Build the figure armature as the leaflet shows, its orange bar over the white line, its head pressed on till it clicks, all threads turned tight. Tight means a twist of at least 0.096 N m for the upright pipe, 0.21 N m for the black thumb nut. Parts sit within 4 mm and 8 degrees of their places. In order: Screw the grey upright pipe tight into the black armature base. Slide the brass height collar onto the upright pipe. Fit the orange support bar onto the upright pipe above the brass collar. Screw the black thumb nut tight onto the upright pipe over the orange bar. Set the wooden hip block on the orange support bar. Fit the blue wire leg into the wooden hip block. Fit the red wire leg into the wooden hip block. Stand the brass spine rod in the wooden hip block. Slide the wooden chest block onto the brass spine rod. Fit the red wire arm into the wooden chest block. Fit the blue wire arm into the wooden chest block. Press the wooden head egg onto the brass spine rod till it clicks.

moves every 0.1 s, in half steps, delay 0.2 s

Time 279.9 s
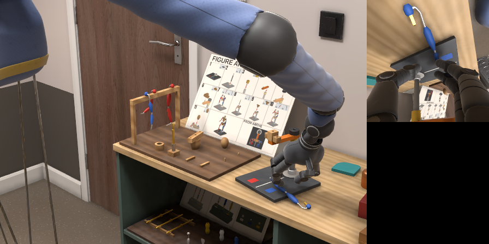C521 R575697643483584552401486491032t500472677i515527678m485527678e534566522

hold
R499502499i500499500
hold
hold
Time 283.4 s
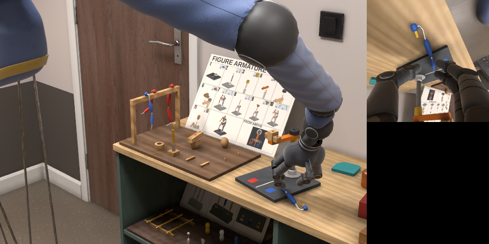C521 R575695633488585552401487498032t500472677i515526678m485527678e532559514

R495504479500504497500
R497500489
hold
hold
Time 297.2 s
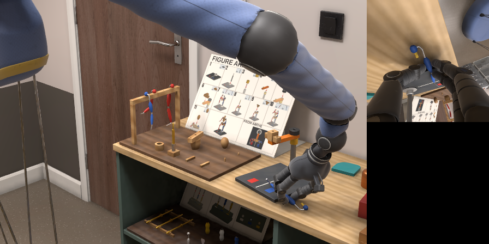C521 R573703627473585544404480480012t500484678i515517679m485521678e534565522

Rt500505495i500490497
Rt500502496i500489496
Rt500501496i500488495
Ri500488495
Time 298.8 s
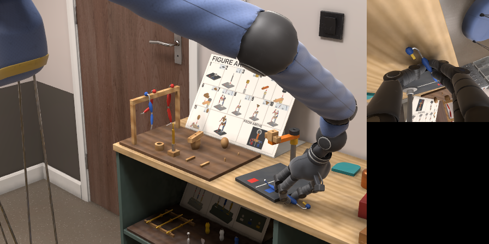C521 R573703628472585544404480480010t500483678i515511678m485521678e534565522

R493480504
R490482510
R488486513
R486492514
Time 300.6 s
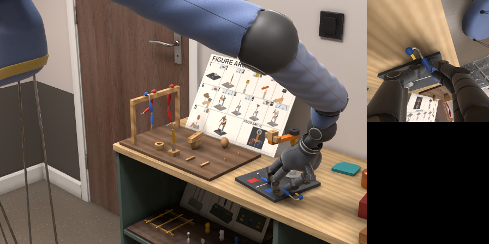C521 R569699634474587543404481480010t500484678i515511678m485521678e534565523

R496498504491500495500t500508496i500498500
R496498501t500510496i500496500
Rt500511496i500493500
Rt500511497
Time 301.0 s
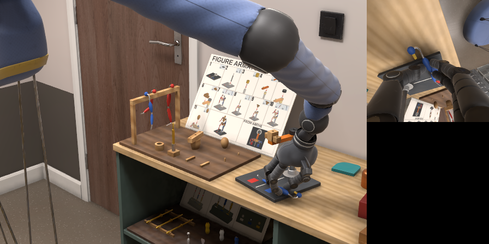C521 R568699635479591535403484482010t500485676i515513679m485521678e535565524

Rt500508498i500494499
Rt500502499i500498499
Rt500498500i500500499m500501500
Rt500497499i500502499m500503500
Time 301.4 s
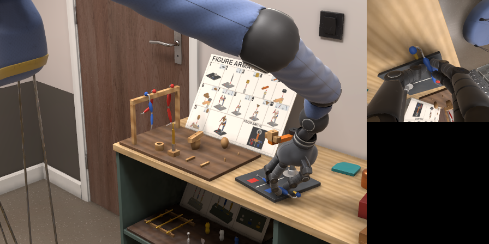C521 R568699635478591535403484482008t500486677i515514680m485521678e535565525

Rt500497499i500504499m500504500
Rt500496499i500505500m500505500
Rt500487500i500517500m500510500
Rt500489500i500518500m500507500
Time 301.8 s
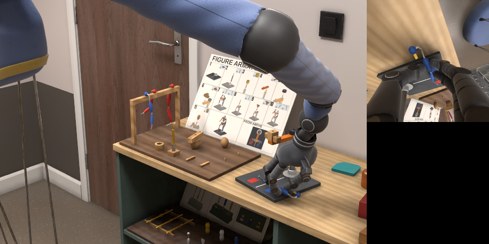C521 R568700635478591535403484482016t500482676i515515678m485525678e535565525

Ri500516499m500502500
Rt500494501i500503500m500497500
Rt500495501i500497500
R499496499
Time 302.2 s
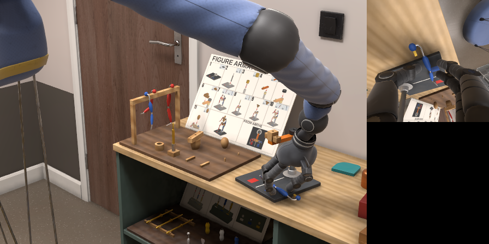C521 R568699635478591535403484481036t500473676i515532678m485530678e535565525

R499494499
R499494501t500496501
R500494503t500498501
R500492503t500500501
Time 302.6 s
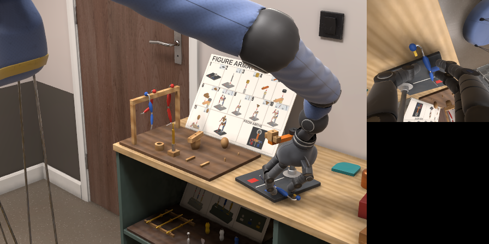C521 R568699635478591535403484482036t500469676i515528678m485528678e535565524

R501490501t500502500
R504488501
R506486500
R508486497t500501500
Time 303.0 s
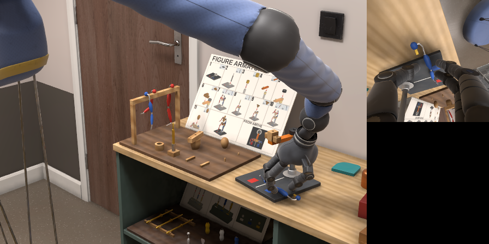C521 R569698635478591535403484482036t500469677i515528678m485528678e536565525

R508486494t500501500
R507490490
R505492489
hold
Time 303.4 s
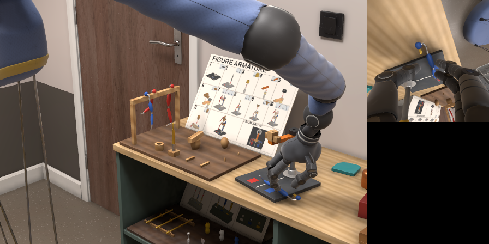C521 R571696634478591535403484481035t500471677i515528678m485528678e536563524

hold
R497496500
hold
hold
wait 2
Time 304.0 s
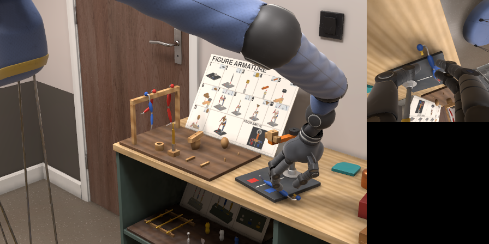C521 R572696633478591535403484481034t500471677i515528678m485528678e536563524

R497494480504500501500
R495490462510500504500
R496490452510500504500
R495492456509500505500
R496498466
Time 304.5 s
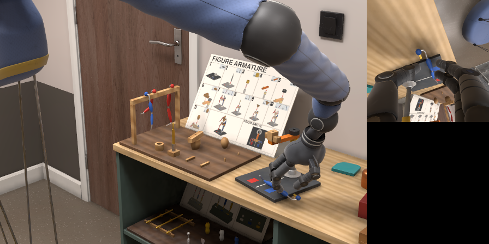C521 R571695628477589539403483481034t500471677i515528678m485528678e535560520

R499502475
R498504484
R498504490
R500506497
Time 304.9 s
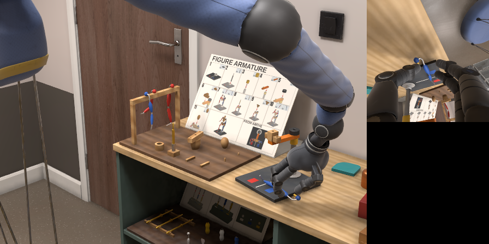C521 R571695622475588541404482480034t500471677i515528678m485528678e534557516

R501506501
R503504503
R503504503
R501504504
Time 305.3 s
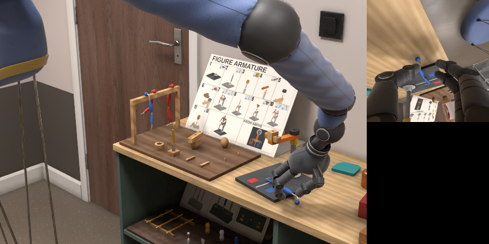C521 R572697622475587541404482480034t500471677i515528678m485528678e534558516

R501504504
R503504503
R503504503
R501502501
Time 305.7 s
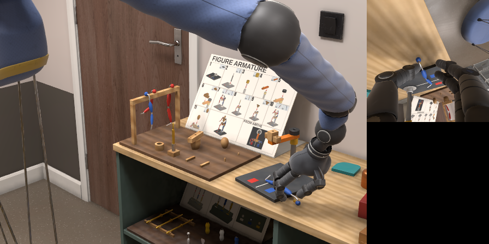C521 R573698623475587541404482480034t500471677i515528678m485528678e534560518

R500500503
R499498501
hold
hold
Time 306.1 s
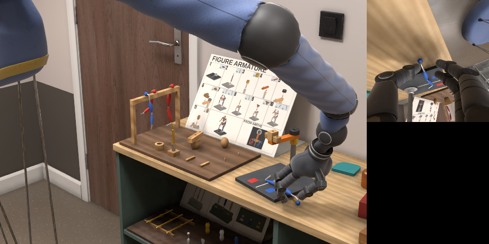C521 R574700623475588541404482480034t500471677i515528678m485528678e534561519

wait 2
R502492507500504500500t500505500i500495500m500495500
R506488517500508500500
R505488527500518503500t500505500
R501492531500526503500t500502499i500499500m500499500
R495496531500522503500t500506498i500496499m500496499
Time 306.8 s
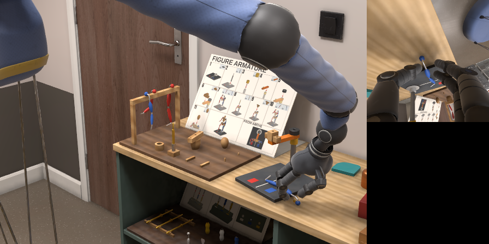C521 R575699625476587542403481484027t500475677i515524678m485524678e534561519

R492498528500516500500t500502500i500499500m500499500
R491502521500508500500t500505499i500496499m500496499
R489504514t500507498i500494499m500494499
R492502509t500498501i500500501m500500501
